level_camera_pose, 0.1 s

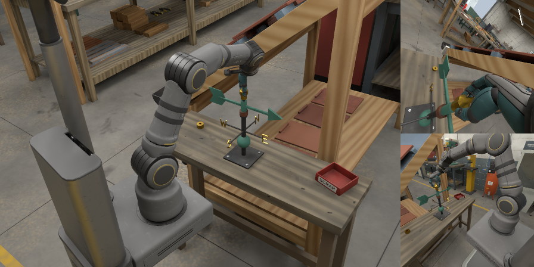R 109 716 1241, 1 100 -1, -3 1 100, 23, tips 13 20 104, 18 56 105, 3 56 105. Base. Camera 1758, -4 58 81, 100 6 0
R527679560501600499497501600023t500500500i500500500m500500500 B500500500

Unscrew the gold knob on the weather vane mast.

R527679561500600500438500578008t503523492i499487496m500496498
